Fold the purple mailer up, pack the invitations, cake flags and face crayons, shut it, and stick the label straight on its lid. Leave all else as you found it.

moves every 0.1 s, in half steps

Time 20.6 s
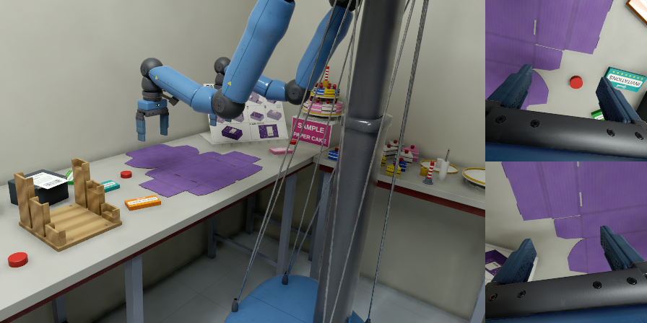C518 R478593653500600500444500417094e550550621 L423592582500600500444500417094e489548539

R500500500500500500460 L500500500500500500460
R524514487498500502460 L520512489502500500460
R559534468495502503460 L550530472502502498460
R583546455495504503500 L570540461503502496500
R589548452495502503460 L574540458505502497460
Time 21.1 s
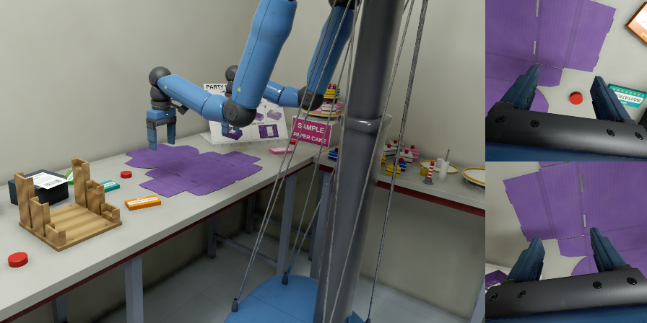C518 R492601646498600497443496418060e563554616 L435599576502600502443503418068e498552533

R587550451495502503500 L574542458505502497466
R585552455495504503500 L572544459505502497500
R583552455495502503500 L570544461505502497500
R583550455496502501500 L570544461
R563536466 L570544461502502498500
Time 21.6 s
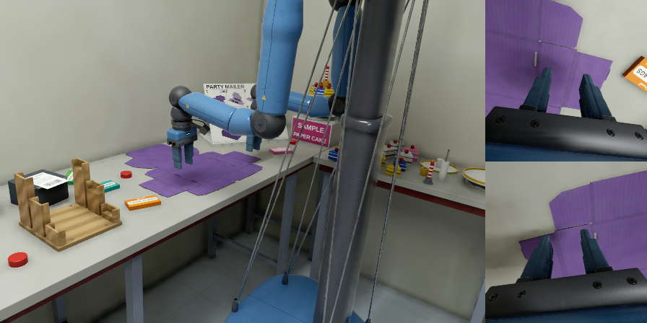C518 R515615633495600493441492420042e589555604 L455611565504600506442507419042e518556520

R528514486 L572542461502502498500
L552530471502502498500
L520514489
hold
hold
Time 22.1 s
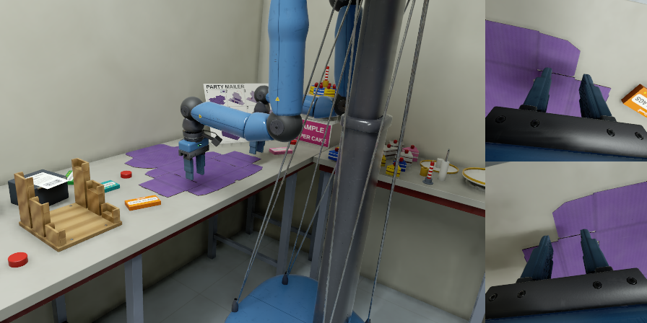C518 R517616632495600493441492420042e592555603 L463616560505600507441509420042e529555514

R500508500 L500506500
R500544502 L500542498
R499578504 L498576498
R500568502 L498568500
R498540500500500502500 L498540500
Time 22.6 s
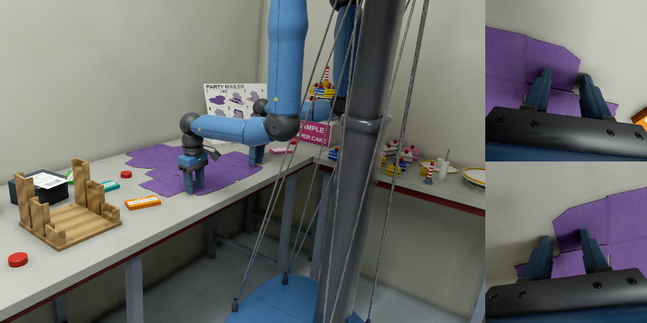C518 R517630632495600493441492420042e590555603 L463630559505600507441509420042e527556514

R498518500 L498518500
hold
hold
R495504491 L505504507
R492504485 L510502514
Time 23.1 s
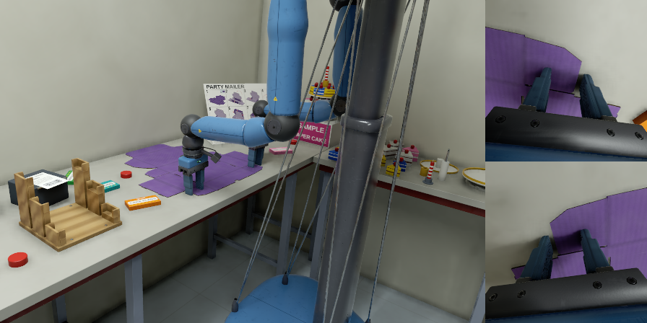C518 R516631632495600494441492420043e590555604 L464631560505600506441508420042e527556515

R492504487 L510502514
R495500491 L505500507
R495490493 L503488505
R495474493 L503474505
R493460491495500503500 L507462509503500496500
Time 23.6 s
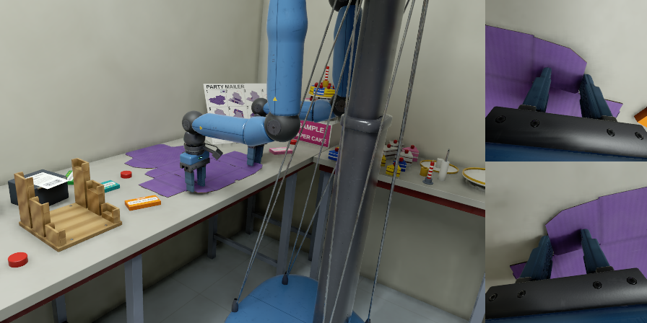C518 R515627630495600494441492420043e591555604 L464627561505600506441508420043e527556514

R488452484 L512454516505500497500
R481450473493500505500 L521450525507500495500
R473454464491500507500 L527454536509500493500
R464468453489500507500 L536468547511500491500
R457484442489498509500 L543486556511500491500
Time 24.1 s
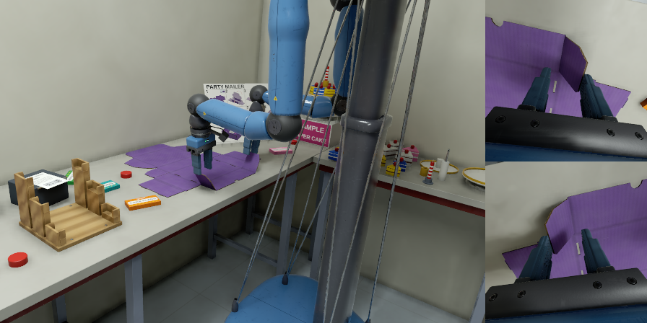C518 R510614623492599490441487420044e590555605 L470614569507599511442513420044e527555513

R452504437485498510500 L546508563512500489500
R452526437483500510500 L546528563514502486500
R457548442483500510500 L543548556516502486500
R464564453485500508500 L536564547514500486500
R478574471489500507500 L524574532512500489500
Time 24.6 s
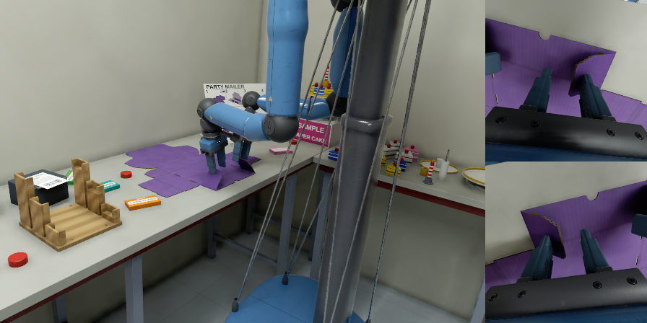C518 R499620608485597478442474423042e586556607 L481620584516596521444526422042e525556513

R477544477491498509500 L512546528513500494500
R490528483493498507500 L514528514
R498520488497500504500 L511520506
R501512494 L506512501
hold
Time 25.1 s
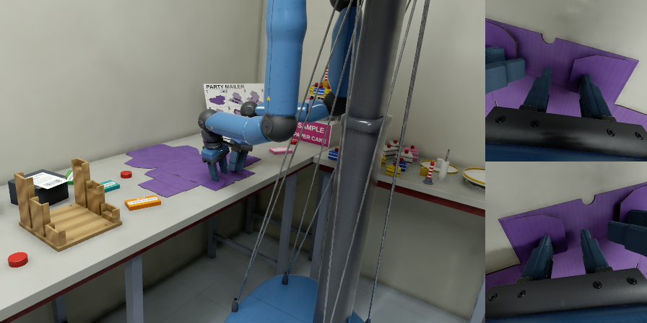C518 R497627605482595475444469423042e584556608 L483626587518595525444531423042e524556514

hold
hold
R500458500 L500460502
R495420507 L494420503
R474430541504500499500 L456428512496500501500
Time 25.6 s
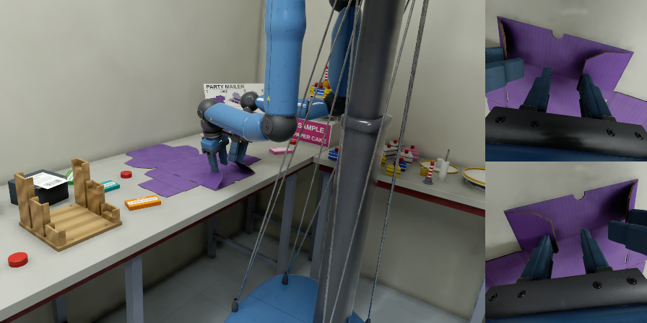C518 R495616607482595475444470423042e585556608 L482616588518595524444530423042e525556513

R453458576509500495500 L413458518491500505500
R450484602509500493500 L387484517491500507500
R456502615509500491500 L376502507491500507500
R466508618509500491500 L376508495489500507500
R474508618511500493500 L379508488489500509500
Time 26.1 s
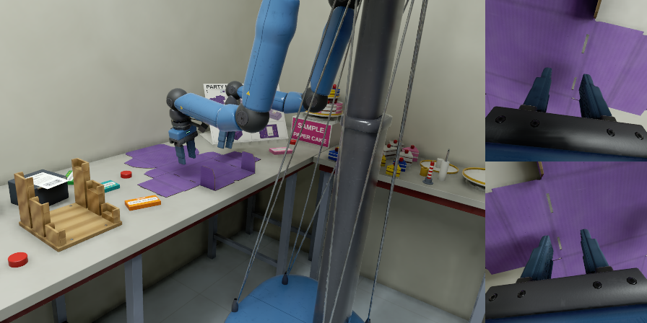C518 R484614636489598483442480421042e566555614 L449614590512598516443520421042e507555529

R476508618511500493500 L383506488491500509500
R472512615511500493500 L384510490491500509500
R460526602511500493500 L390526505491500509500
R450540584511500493500 L404540521491500507500
R463552551 L439552520493500505500
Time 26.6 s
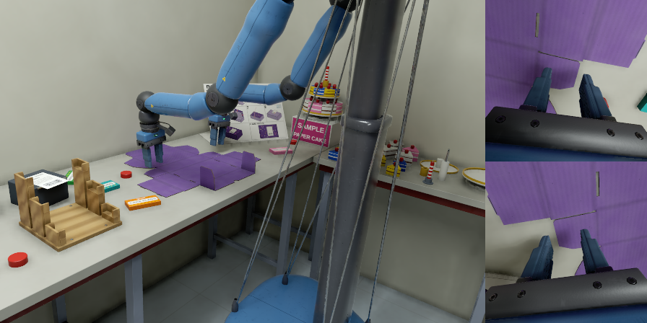C518 R474621664495600492441490420042e546547628 L420621591506600507442510419042e484545542

R485562518 L479562509
R500550500 L502550500
R503528496 L506528499
R499514490 L507512505
R490506485 L510506514
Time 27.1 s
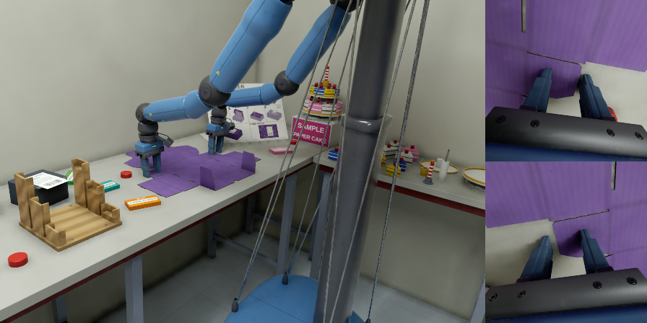C518 R473630664495600493441491419042e541544631 L420630592505600507441508419042e478541547

R490504486 L508504513
hold
R497492495 L501492504
R495480493 L503478505
R493464491498500502500 L507464509502500498500
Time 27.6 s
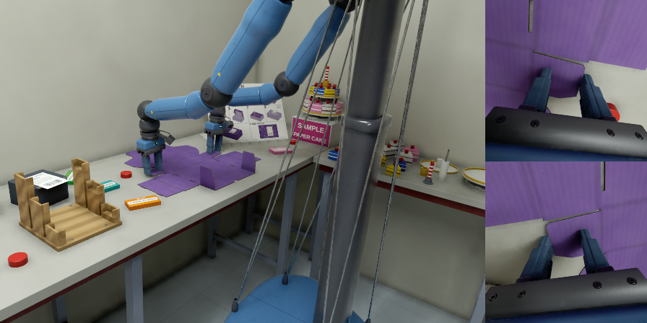C518 R471628663495600493441492420043e541544630 L421628593505600506441508419043e480542547

R492454485495500503500 L512454514505500497500
R483450474493500505500 L519450523507500495500
R475452464493500505500 L526454534509500493500
R468466453491498507500 L534466547509500493500
R461484442489498507500 L541484556509500493500
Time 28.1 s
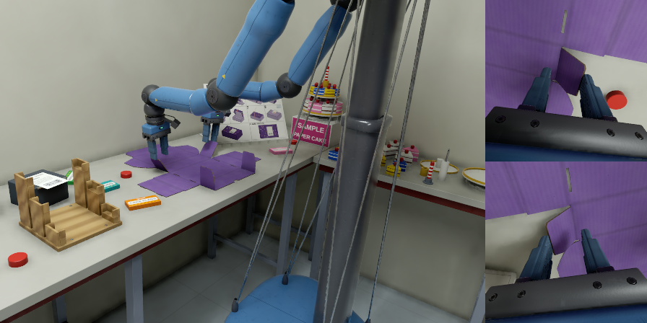C518 R466614655491599489441486420044e542545627 L426614601507599511442513420043e484544546

R456504436487498508500 L546504563512502489500
R456524436485500508500 L546524563514502488500
R460546440483500508500 L543546558516500488500
R467564447483498506500 L535562551514500488500
R479574463487500504500 L523574535512500489500
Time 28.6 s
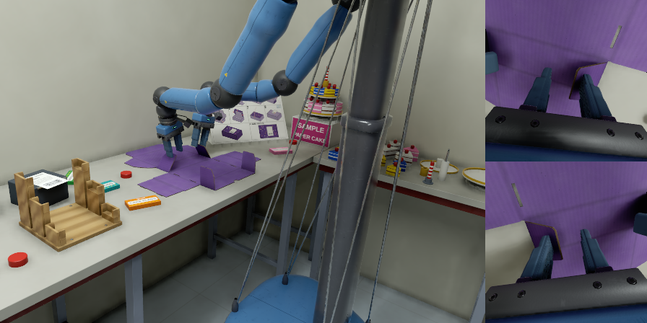C518 R456619640485597478443474422042e537543625 L438619615516597521444526422042e485543551

R475556474489500509500 L514558530511502491500
R484532484 L512532518
R498522488 L511520508504500501500
R501510492 L510510503
R503504496 L504504501
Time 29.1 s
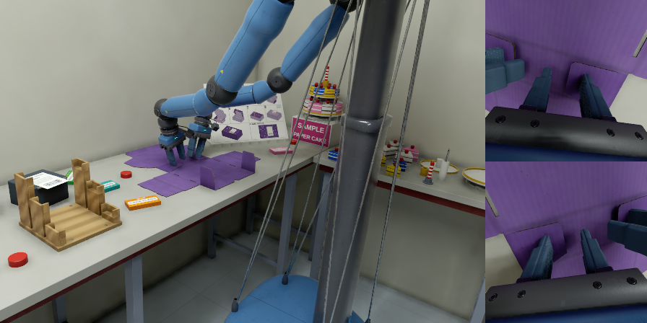C518 R453626637482595475444469423042e533541626 L440626619518595525444530423042e483541554

hold
hold
R498460500 L498460502500500498505
R500422498500498500540 L505422497500504500500
R514430488502486500540 L536428471499520508500
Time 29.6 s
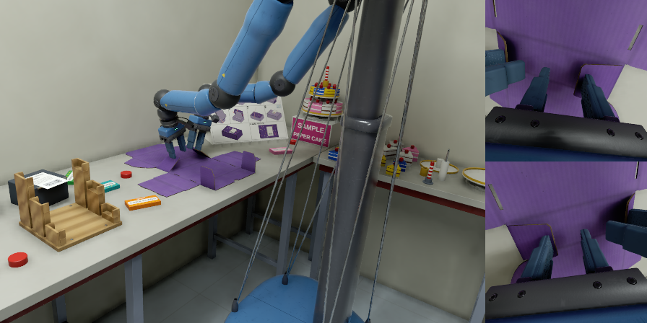C518 R453616637482595475446470422042e537543624 L441616618518595524441530425047e486543551

R527460477506470501540 L571454441498538514500
R532484470512446502540 L587478427498556518500
R533498466516426502540 L591494424497568522500
R533510464516418502530 L589502423495570524500
R533516466516416502500 L589506423495572524500
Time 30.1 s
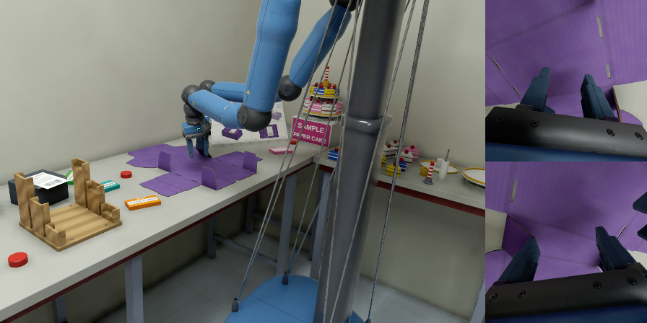C518 R462614628494598481503481402083e541547619 L464612598509599513405512470047e509554532

R529520468518416502500 L589506423495572524500
R525526467518418502500 L589508421495572524500
R514532470518418502500 L587510421497572524500
R506538473516420502500 L585510421497570524500
R499542476512438502500 L578514418497568524500
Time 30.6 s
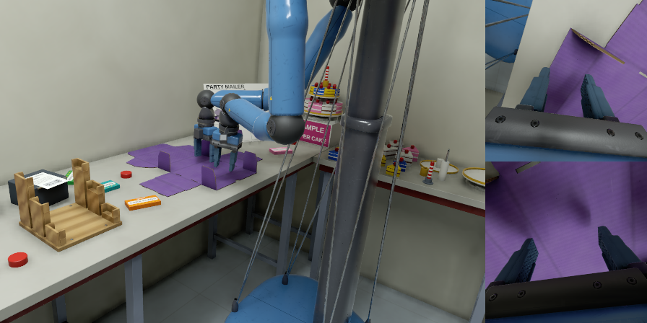C518 R466623619502600496572496431088e543548613 L489615576492599509408489538047e528554503

R496544481508460501500 L562522414497564522500
R497544490504482503500 L516534411498538512500
R498542498502496502500 L475544418
R500526502 L474542454498500500500
R504520501 L483532492
